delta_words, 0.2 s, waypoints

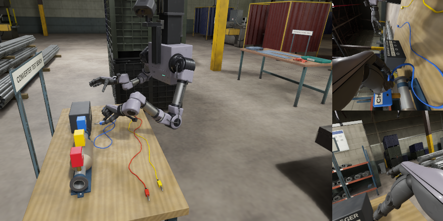R -509 511 1623, -50 47 -72, -86 -37 35, 96, tips 15 -12 123, 26 105 124, 5 106 125, -16 106 122, -40 102 103. L -345 566 1152, -74 64 -19, 40 21 -89, 4, tips 15 -32 124, 21 -56 126, 5 -45 63, -12 -43 56, -28 -40 50. Base. Camera 708, 1 39 92, 100 -2 0

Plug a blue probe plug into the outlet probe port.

R right 0 L left 15 near 23 cw 1 tipleft 1 close 4t504482494i499518492m500500500r500500500l500500500 B500500500
